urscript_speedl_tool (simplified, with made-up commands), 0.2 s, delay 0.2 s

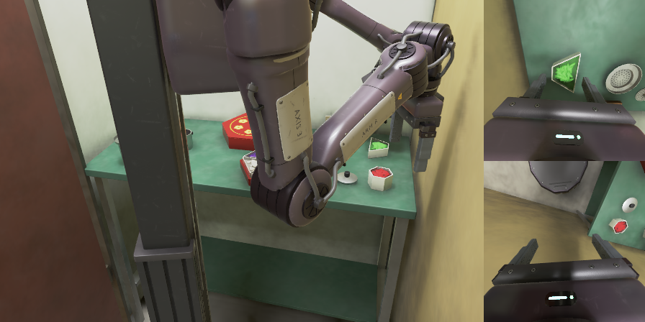R 303 394 692, 0 100 0, -5 0 100, 110. L 400 581 1119, 0 100 0, -94 0 34, 72. Base. Camera 642, -3 50 86, 100 5 0

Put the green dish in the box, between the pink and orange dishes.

right: speedl(in_tool([0.000, 0.000, 0.000, 0.00, 0.00, 0.00]), a=5)
right: rq_move(0)
left: speedl(in_tool([0.000, 0.002, 0.058, 0.00, 0.00, 0.00]), a=5)
left: rq_move(88)
set_base([0.000, 0.000, 0.00])
